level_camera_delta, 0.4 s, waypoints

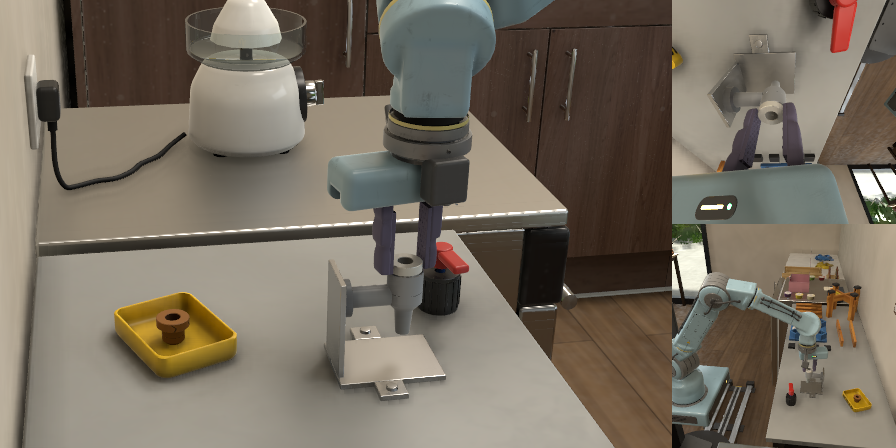R 79 394 832, 0 100 -1, 92 1 39, 27. Camera 495, 1 41 91, 100 -3 0

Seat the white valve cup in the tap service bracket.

R500500500500500499513
